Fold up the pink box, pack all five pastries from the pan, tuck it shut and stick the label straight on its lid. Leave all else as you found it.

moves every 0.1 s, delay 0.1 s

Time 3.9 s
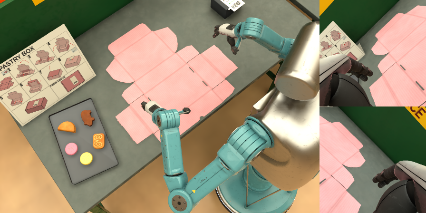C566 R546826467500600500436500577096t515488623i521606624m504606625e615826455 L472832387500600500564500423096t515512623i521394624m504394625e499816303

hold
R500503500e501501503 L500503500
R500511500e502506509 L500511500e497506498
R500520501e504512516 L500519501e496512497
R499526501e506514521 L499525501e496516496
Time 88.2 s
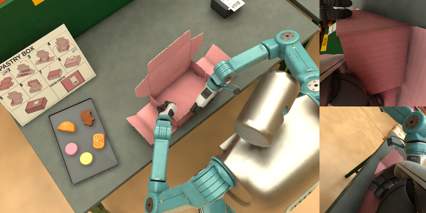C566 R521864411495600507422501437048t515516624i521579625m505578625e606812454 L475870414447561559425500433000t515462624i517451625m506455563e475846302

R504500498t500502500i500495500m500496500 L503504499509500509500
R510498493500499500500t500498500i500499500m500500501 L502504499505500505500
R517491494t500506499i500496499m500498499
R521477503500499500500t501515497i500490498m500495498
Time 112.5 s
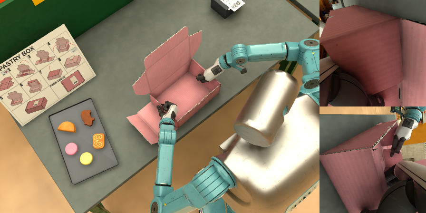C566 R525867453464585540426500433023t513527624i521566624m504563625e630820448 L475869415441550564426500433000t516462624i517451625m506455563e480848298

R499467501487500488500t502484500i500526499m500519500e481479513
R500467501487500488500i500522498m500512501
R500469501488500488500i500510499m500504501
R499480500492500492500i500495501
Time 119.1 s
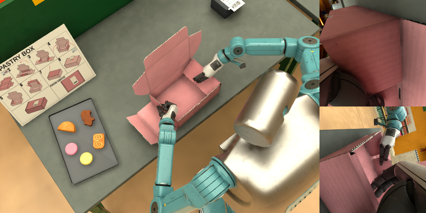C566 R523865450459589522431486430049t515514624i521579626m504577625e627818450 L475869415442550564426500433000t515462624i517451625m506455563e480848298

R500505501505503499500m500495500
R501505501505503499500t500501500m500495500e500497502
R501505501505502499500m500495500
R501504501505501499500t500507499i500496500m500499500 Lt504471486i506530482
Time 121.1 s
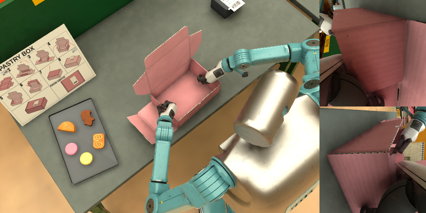C566 R526871453459578548425500434014t515533622i521564624m504562624e633820448 L475869415446558561425499434000t515462624i517451625m506455563e476846301

R499504500501500501500t501509498m500494498
R498507500t502510497i499495499m500494498
R498507500t502511497i499495499
R498507499t502513496m501495499
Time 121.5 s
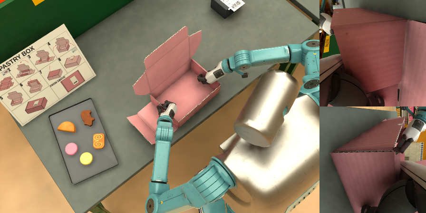C566 R526872454458576549425500434007t515536622i520558623m504557624e633821447 L475869415446558561425499434000t515462624i517451625m506455563e476846301

R499506499t503514496i500496499m501495499
Rt504515495i500495499m501494498
R499505499t504516495i500495499m500493498
R499505499t504518493i500494498m500493497
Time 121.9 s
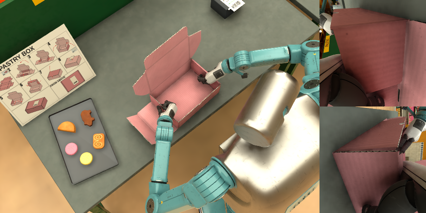C566 R526872454458576549425500434005t514537622i520556623m505556624e633821447 L475869415446558561425499434000t515462624i517451625m506455563e476846301

Rt504519493i500493498m500492498
Rt505520492m500492497
Rt505521491i500493497
Rt505523491i500492497m500492496
Rm501491496
Rt505520492i499494497m501492496
R499506500t505515495i499497499m501494498
R499508500t505512496i500499500m500495498
R499511499t504510497i500501500m500496498
R499513499t504508498i500501500
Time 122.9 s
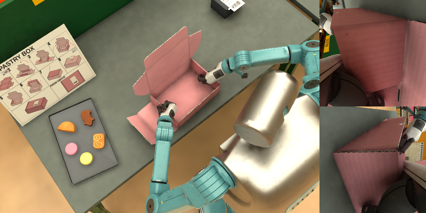C566 R525872453458576549425500434004t514536623i520556624m504556625e633821447 L475869415446558561425499434000t515462624i517451625m506455563e476846301

R500513500t502507498i500499499m500497499
R500513500t502507498m500498500
R500513500t502506498i500500501
Ri500501501
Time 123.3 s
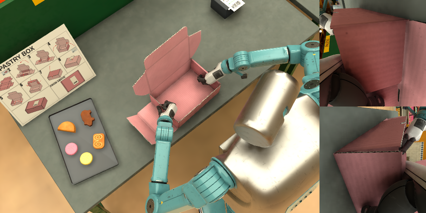C566 R525873453458577548424500435006t514534623i521556623m504555625e632822447 L475869415446558561425499434000t515462624i517451625m506455563e476846301

Rt502506499
hold
hold
R501507501t503514495i500496498m500497498
R501504501t504524490i500489495m501493496
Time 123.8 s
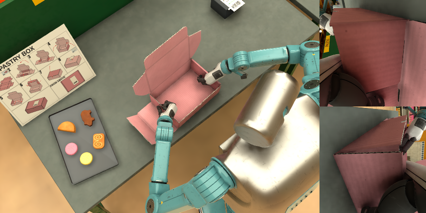C566 R525874453459578548424500435007t513533624i521557624m504554625e632822447 L475869415446558561425499434000t515462624i517451625m506455563e476846301

R500501501t505529487i499487494m501491495
R500499500i499488494m501490495
R500499500t505528488i499488495m500489495
Rt504525490i500489496m500490496
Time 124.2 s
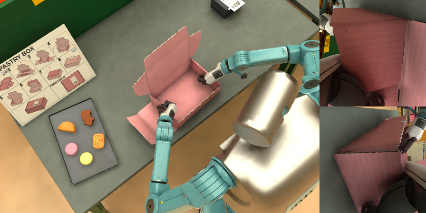C566 R525874453460578548424501435004t514536623i520554623m505555624e632821447 L475869415446558561425499434000t515462624i517451625m506455563e476846301

Rt503519493i500493498m500492497
Rm500492496
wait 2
R500501500t502515495i500496498m501494497
R500503500t501512496i500498499m501496498
R500505500t501510497i501500500
R500508500t501509497
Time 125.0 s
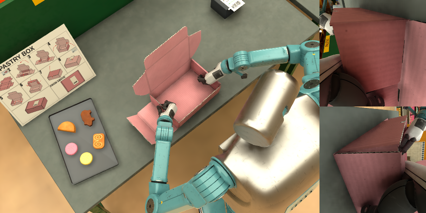C566 R525873453459577548424501435005t514535624i520554623m505554625e632821447 L475869415446558561425499434000t515462624i517451625m506455563e476846301

R500510500
R501512500
R501514501t501509498i499500500m500497499
R501516501t502509498m500498499
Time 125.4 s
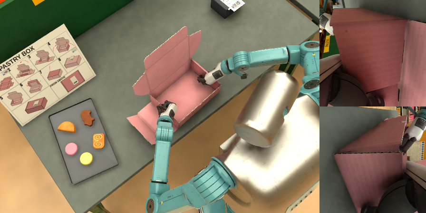C566 R525874453459577548424500435006t514534624i521555623m505554625e632822447 L475869415446558561425499434000t515462624i517451625m506455563e476846301

Ri500501500
Rt503509498
Rt503508498
hold
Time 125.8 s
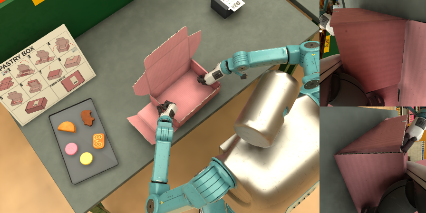C566 R525874453459578548424500435007t513533624i521555623m505554624e631822447 L475869415446558561425499434000t515462624i517451625m506455563e476846301

hold
R501504501501499501500t502505499m500499500
R502495501500499500500t500501500m500499500
R501492501499499500500t500499500i500501500m500500499
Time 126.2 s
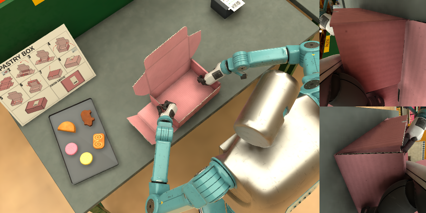C566 R525874453460579547424501435007t513533624i521556623m505554625e631821448 L475869415446558561425499434000t516462624i517451625m506455563e476847301

R501492500499499500500t499498500i500502500m500501499
R501494500498500499500t500498499i500503500m500502499
R501493500497500498500t500498500i500503500m500503500
R500484501493500494500t500494500i500508501m500510501
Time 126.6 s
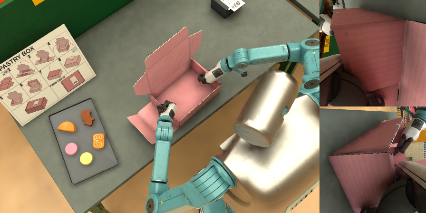C566 R526871453461580545425501434011t513531624i521557623m505556624e631820449 L475869415446558561425499434000t516462624i517451625m506455563e476846301

R500474501489500490500t501489501i500515502m500515501
R499467501488500489500t501485500i500519501m500518500
R499466501487500488500t501483500i500520501m500519500
R499467501487500488500t501488500i500512500m500514500
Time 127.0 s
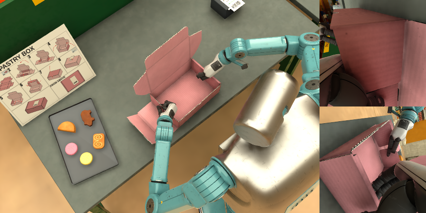C566 R526860453473591532425500434041t514518625i521575625m505573625e626812453 L475869415446558561425499434000t516462624i517451625m506455563e476846301

R499469501488500489500
R500481500492500493500
R500493500i500501500
hold
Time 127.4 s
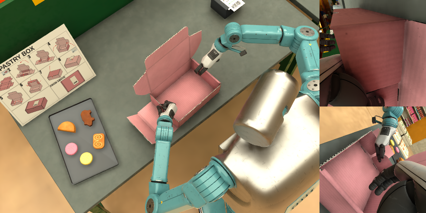C566 R526850453484597519425500434060t515509625i521584625m505584625e621808455 L475869415446558561425499434000t516462624i517451625m506455563e476846301

hold
hold
R483500489498501498500
R466501478496502496500e462500500
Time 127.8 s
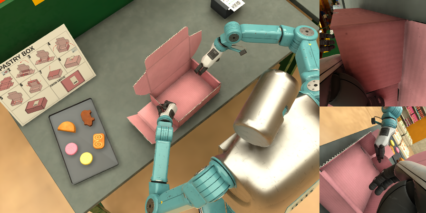C566 R526850452485597518424500434061t515509625i521584625m505584625e621808455 L475869415446558561425499434000t516462624i517451625m506455563e476846301

R458505474495503496500
R463513476495503496500
R476528484
R489541492
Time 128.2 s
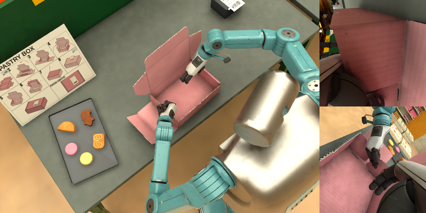C566 R510854442491599511422500437061t515509625i521584625m505584625e604809455 L475869415446558561425499434000t516462624i517451625m506455563e476846301

R497548498499500500500
R499548500
R500536500
R500523500501500501500
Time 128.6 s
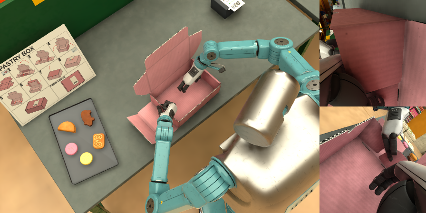C566 R508873441492599510422500437061t515509625i521584625m505584625e600818450 L475869415446558561425499434000t516462624i517451625m506455563e476846301

R500515500
R501513500e500502498
R502514501t500501500
hold
